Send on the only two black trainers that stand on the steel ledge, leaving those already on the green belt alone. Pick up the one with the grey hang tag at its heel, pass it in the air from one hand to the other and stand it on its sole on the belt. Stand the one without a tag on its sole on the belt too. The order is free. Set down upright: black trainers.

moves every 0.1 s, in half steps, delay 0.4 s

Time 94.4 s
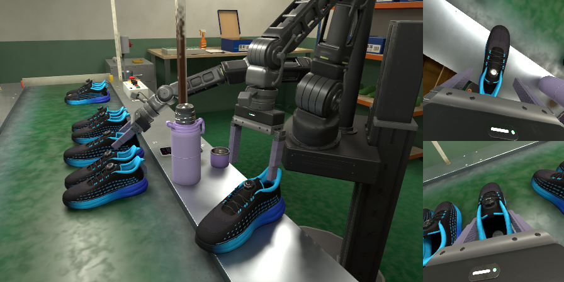C522 R409613526426564482476500597078e541546546 L527587423492599493431500573110e590475471

R502502500500500500532 L502524500
L500550500
L498572498
L500580498
L502574500
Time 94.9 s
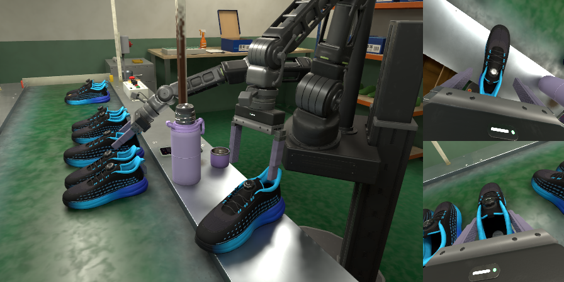C522 R409613526426564482476500597078e541547547 L527589423492599493431500573110e590475470

R504496502 L502560502
L504544502
R504494502 L504530501498500502460
R513482506 L502514500498500502460
R525466507 L502502500500500500460
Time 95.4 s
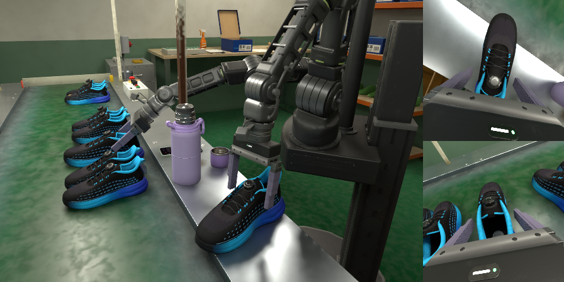C522 R409614526426564482476500597110e541547546 L527609423493599493431500573110e577476458

R539450509
R549442512e528398500
R555434513e534400504 L502498502
R557434513e539406511 L502498502500500502460
R553438515e539420513 L502498500500500502460
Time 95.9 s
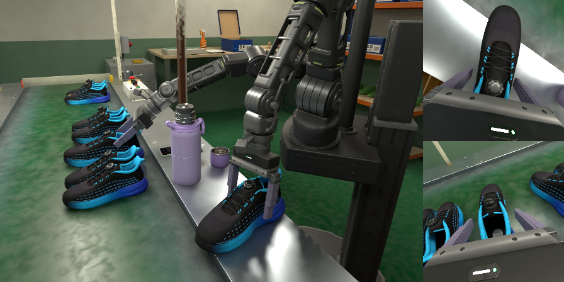C522 R413607527425564482476500597110e543533546 L527613423492599493431500573110e574477455

R547444512e537436509 L502498500500500500460
R537454511e532452504 L502500500500500500460
R527466508e524466501 L502500500500500500490
R515482508e512484500 L502500500498500500490
Re504496499 L502500500500500500490
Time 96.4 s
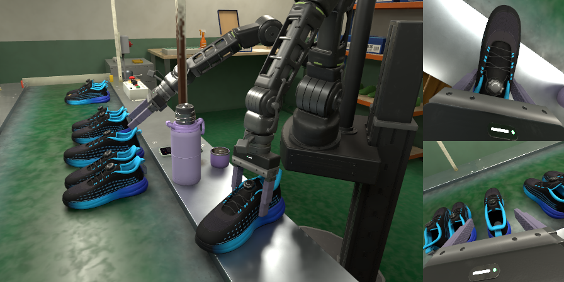C522 R427591530425564482476500597110e553509549 L527613423492599493431500573080e574477455

hold
hold
hold
hold
hold
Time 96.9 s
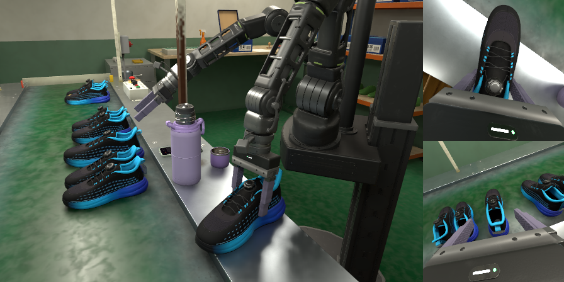C522 R431586531426564482476500597110e557504550 L527613423492599493431500573080e574477455

hold
hold
R503496504
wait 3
L496482499
L483464494
L456460480498502500500
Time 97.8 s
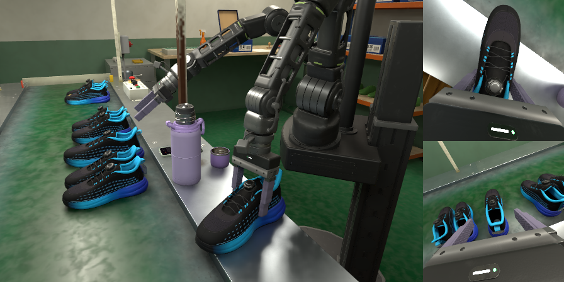C522 R431586532426564482476500597110e557504550 L527613423492599493431500573080e574477455

L431466469498504500500
L414478463500506500500
L406486460500506502500
L404490459499508504500
L406494460498508502500
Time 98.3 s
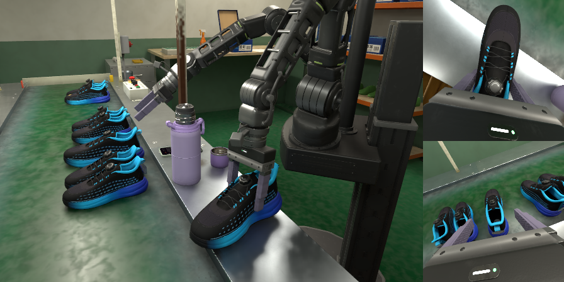C522 R431586532426564482476500597110e557504550 L520607420493599492432501573080e572477454

L404498459498510502500
L404502459500512502500
L406504460500514502500e446552453
L408508462498516504500
L418512463498516504500
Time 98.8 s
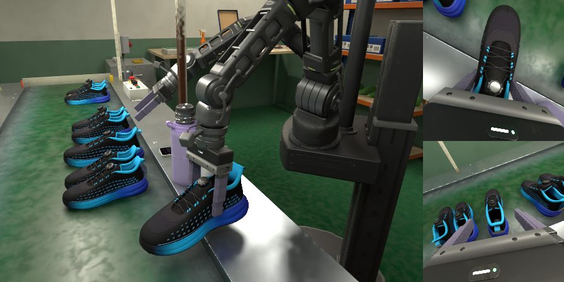C522 R431586532426564482476500597110e557504550 L494605409493600493437501578080e557486441

L425516468498518502500
L441524474500518502500
L456532480500516502500
L475534489498510502500
L490530497498506502500
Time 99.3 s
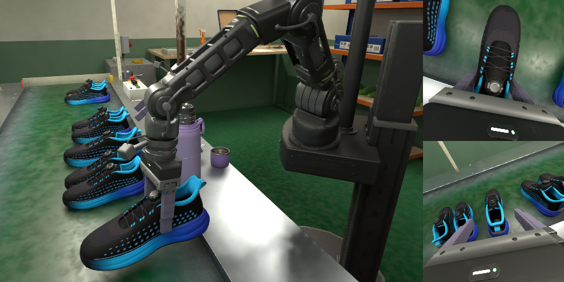C522 R431586532426564482476500597110e557504550 L469609398492600495449500586080e542501430

L498522500
L502514500500502502500
L502506500
hold
hold
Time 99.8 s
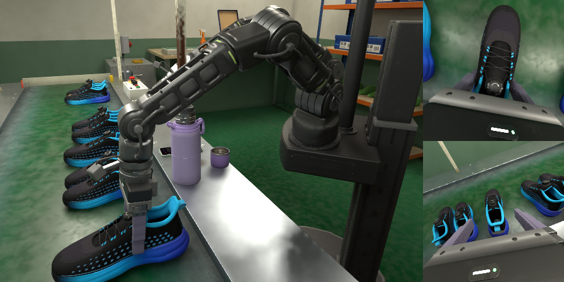C522 R431586532426564482476500597110e557504550 L460618394491599495459500591080e535511427

L502502500498500500530
hold
hold
hold
hold
L504496502
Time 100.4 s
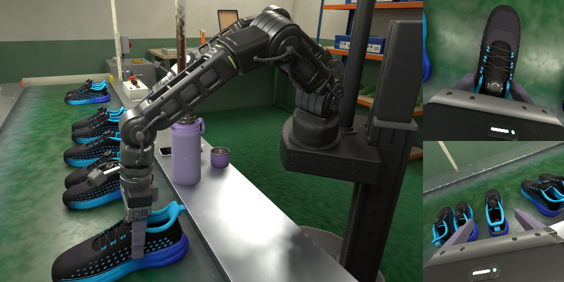C522 R431586532426564482476500597110e557504550 L460619394490599496460500591080e535511426

hold
hold
L502488500
L504468501
L504446502
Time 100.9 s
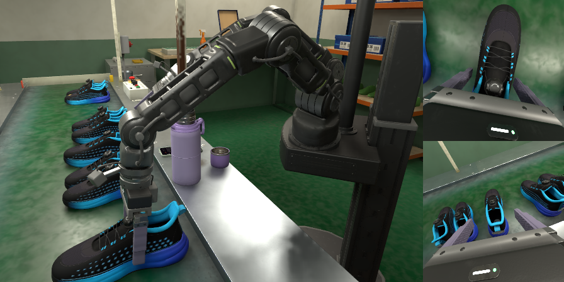C522 R431586532426564482476500597110e557504550 L460620394490599495460500591110e535511426

L504430502
L502420502
L502414502
L504414502
L504420501
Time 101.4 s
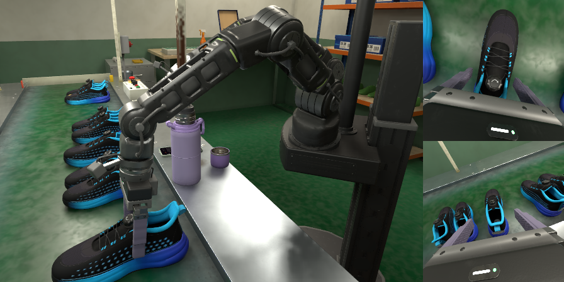C522 R431586532426564482476500597110e557504550 L460612394490599495460500591110e538506428

L504434501
L502448500
L504466501
L502484500
hold
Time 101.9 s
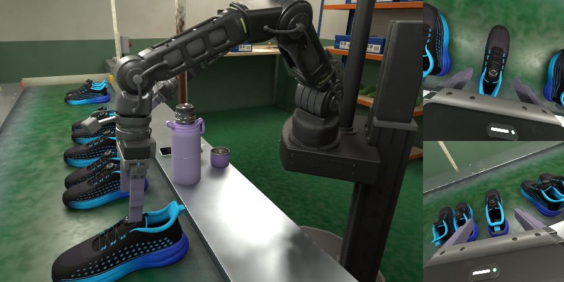C522 R431586532426564482476500597110e557504550 L460590394490599495460500592110e542499432

hold
hold
hold
hold
hold
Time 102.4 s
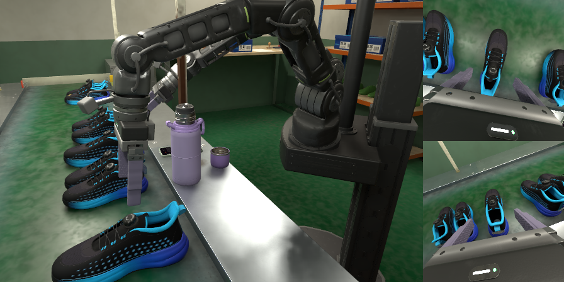C522 R431586532426564482476500597110e557504550 L460584394490599495460500591110e542499433

hold
hold
hold
hold
hold
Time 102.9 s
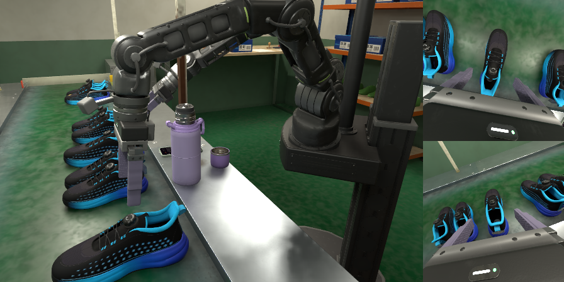C522 R431586532426564482476500597110e557504550 L460584394490599495460500591110e542499433

hold
hold
hold
hold
hold
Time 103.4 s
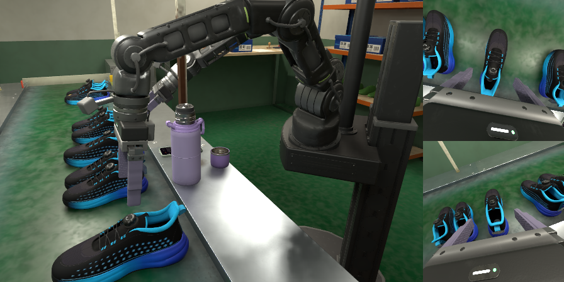C522 R431586532426564482476500597110e557504550 L460584394490599495460500591110e542499433

done
